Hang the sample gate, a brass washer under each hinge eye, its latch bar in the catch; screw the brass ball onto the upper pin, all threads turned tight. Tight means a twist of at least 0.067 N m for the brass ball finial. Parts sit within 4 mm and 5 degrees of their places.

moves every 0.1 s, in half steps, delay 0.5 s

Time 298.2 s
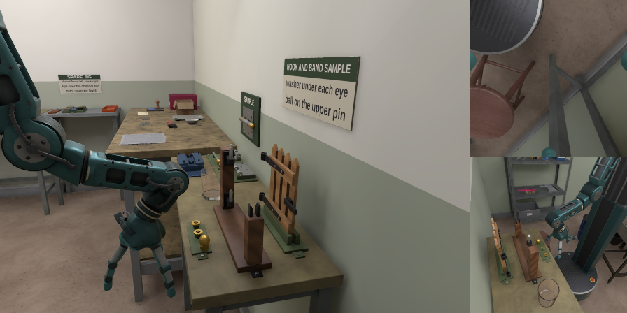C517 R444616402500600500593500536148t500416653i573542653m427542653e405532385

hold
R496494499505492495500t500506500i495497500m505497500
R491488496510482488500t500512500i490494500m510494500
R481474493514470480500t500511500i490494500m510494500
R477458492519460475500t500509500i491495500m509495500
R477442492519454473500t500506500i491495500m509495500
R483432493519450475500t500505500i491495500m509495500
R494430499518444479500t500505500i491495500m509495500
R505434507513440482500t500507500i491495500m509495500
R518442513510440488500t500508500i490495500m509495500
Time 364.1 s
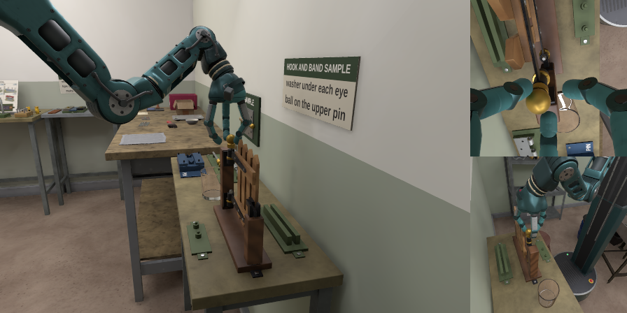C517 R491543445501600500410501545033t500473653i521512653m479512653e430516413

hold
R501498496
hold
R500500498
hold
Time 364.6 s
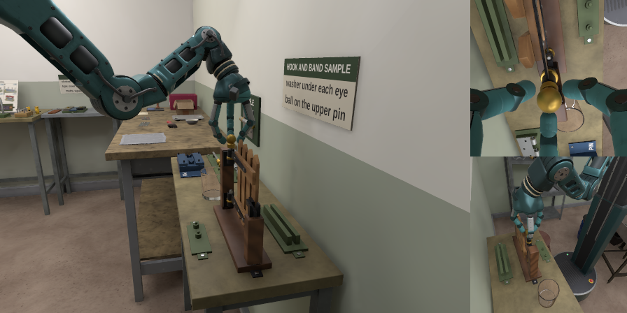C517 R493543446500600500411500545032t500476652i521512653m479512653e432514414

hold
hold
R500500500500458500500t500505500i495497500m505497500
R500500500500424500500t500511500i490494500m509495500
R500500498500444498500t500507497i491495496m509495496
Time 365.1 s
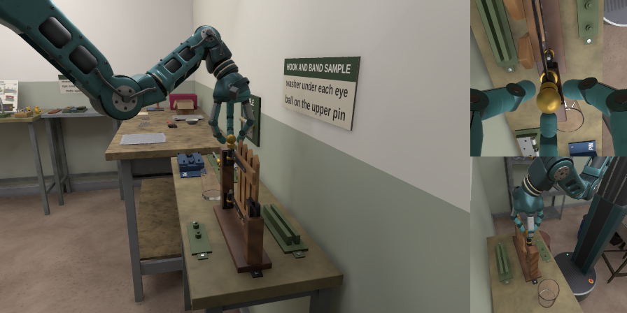C517 R493543445500600500411500545032t500476652i521512653m479512653e432514414

R500500500500484498500t500515492i481489488m519489488
R500500500500526500500t500523485i472484478m531482476
R500498500500554500500t500525485i471483477m532481475
R500496500500566500500t500524486i472484479m531482476
R500496500500570500500m531482477
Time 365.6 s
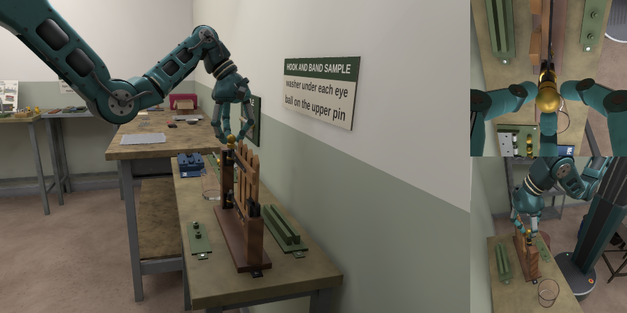C517 R493543445500600500401500513022t500481653i516510653m482510654e430517411

R500496500500574500500
R500496500500570500500
R500496500500548500500
hold
hold
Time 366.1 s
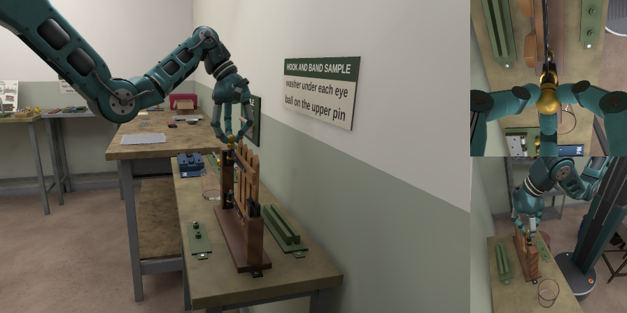C517 R493543445500600500411500545019t500482651i515508651m484509651e432514415

R500496498
hold
hold
R502494498
hold
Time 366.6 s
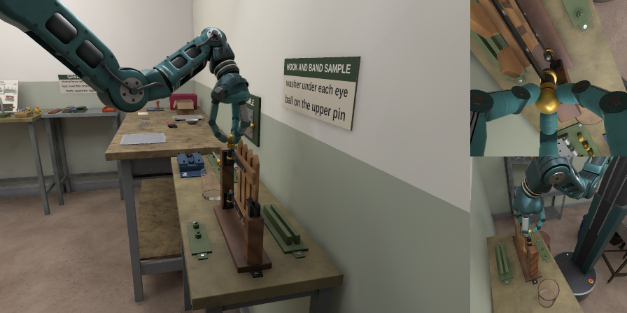C517 R493543445500600500432500573019t500482651i515509651m484509651e435511418

hold
Rt500513494i485491491m516490490
Rt500499500i499500500m501500500
R502494500500510498500i501500500m499500500
Rt500498500i501501500m499500500
Rt500498500i501501499m499500499
R500500500
Rt500499500
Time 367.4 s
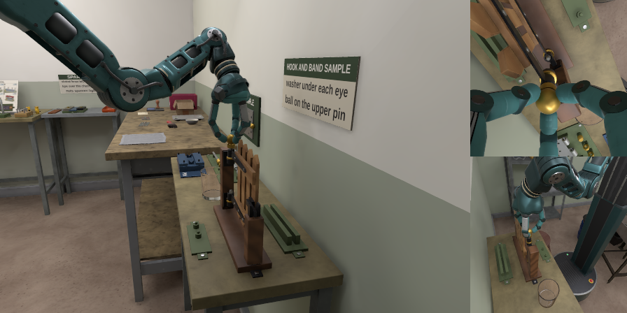C517 R493543445500600500432500574021t500481651i516509651m483510652e435510418

hold
hold
R500498500
R500494500500494500500
R500488500500488500500
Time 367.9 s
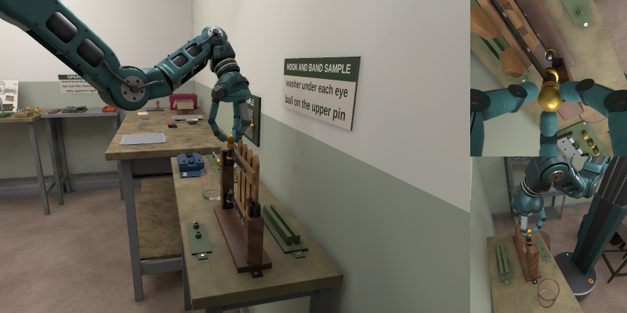C517 R493543445501600500435501576026t500479652i519511651m481511652e435510418

R498480500500484500500i501500500m499501500
R496470497500476500500t500498501i502501501m498501501
R493464495500472500500t500494501i506503501m495503501
R489458492500472500500t500494501m495503501
R487458494500474500500
R487460494500478502500t500498500
R489472494500484502500
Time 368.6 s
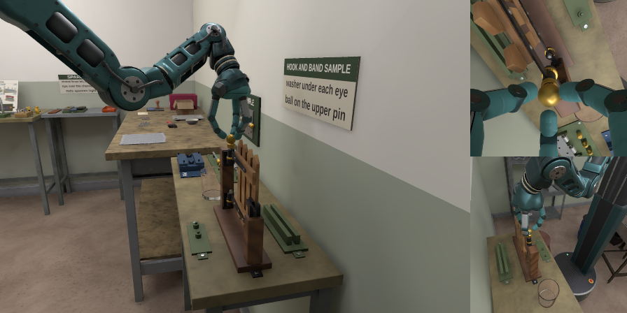C517 R493540445501600500429501571026t500479652i518510651m481511651e435510418

R494486497
hold
Ri501500500
hold
hold
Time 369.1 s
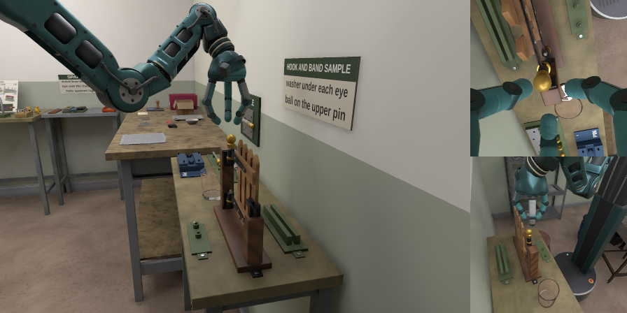C517 R490528443500600500414500550038t500472653i524514652m476514653e435511418

hold
R500504502
hold
hold
hold
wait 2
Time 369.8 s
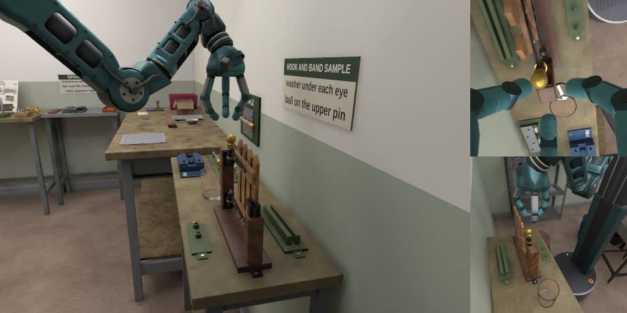C517 R490528443500600500413500549039t500472653i524514652m476514653e435511418

hold
hold
hold
hold
hold
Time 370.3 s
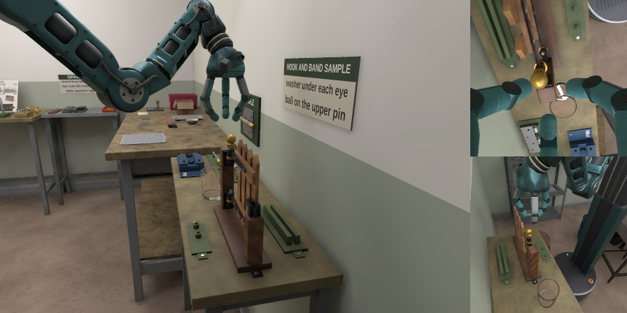C517 R489528443500600500413500549039t500472653i524514652m476514653e435511418

hold
hold
hold
hold
hold
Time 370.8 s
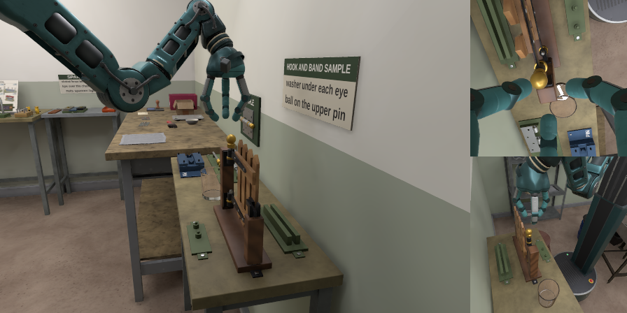C517 R489528443500600500413500549039t500472653i524514652m476514653e435511418

done
